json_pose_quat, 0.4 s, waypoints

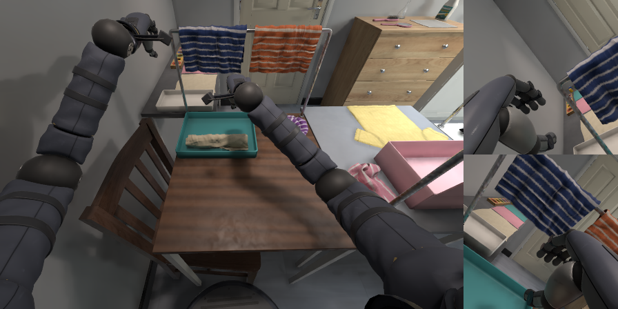R 721 -49 996, 52 4 -85, 85 5 52, 53, tips 15 13 124, 21 82 126, 4 82 125, -13 83 122, -28 85 109. L 791 196 1155, 69 -1 -73, -73 1 -69, 45, tips 15 -17 124, 21 -77 125, 4 -77 125, -13 -78 122, -28 -79 110. Base. Head -4 48. Camera 129 -6 1347, 67 -5 -74, -7 -100 0
{"right": {"position": [0.721, -0.049, 0.996], "rotation": [0.186, 0.658, 0.702, 0.199], "gripper": 0.053, "thumb": [0.015, 0.013, 0.124], "index": [0.021, 0.082, 0.126], "middle": [0.004, 0.082, 0.125], "ring": [-0.013, 0.083, 0.122], "little": [-0.028, 0.085, 0.109]}, "left": {"position": [0.791, 0.196, 1.155], "rotation": [0.258, -0.653, 0.662, -0.263], "gripper": 0.045, "thumb": [0.015, -0.017, 0.124], "index": [0.021, -0.077, 0.125], "middle": [0.004, -0.077, 0.125], "ring": [-0.013, -0.078, 0.122], "little": [-0.028, -0.079, 0.110]}, "base": [0.000, 0.000, 0.000], "head": [-0.071, 0.839]}

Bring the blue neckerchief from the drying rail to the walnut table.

{"right": {"position": [0.757, -0.075, 1.066], "rotation": [0.255, 0.621, 0.684, 0.285], "gripper": 0.052, "thumb": [0.015, 0.016, 0.124], "index": [0.021, 0.080, 0.126], "ring": [-0.013, 0.081, 0.122], "little": [-0.028, 0.083, 0.109]}, "left": {"position": [0.813, 0.165, 1.157], "rotation": [0.279, -0.618, 0.669, -0.305], "gripper": 0.048, "thumb": [0.015, -0.016, 0.124], "index": [0.021, -0.078, 0.125], "middle": [0.004, -0.078, 0.125], "little": [-0.028, -0.080, 0.110]}}
